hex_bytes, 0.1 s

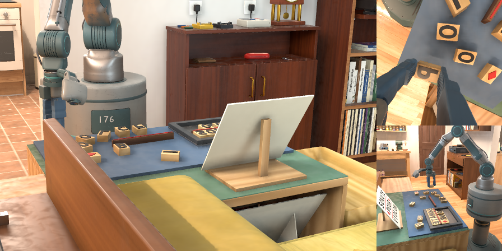R -368 445 1475, 0 100 0, 63 0 -78, 49. Base. Camera 515, 1 28 96, 100 -2 0

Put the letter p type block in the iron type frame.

90B8487BE7EB81661D8C1800800800
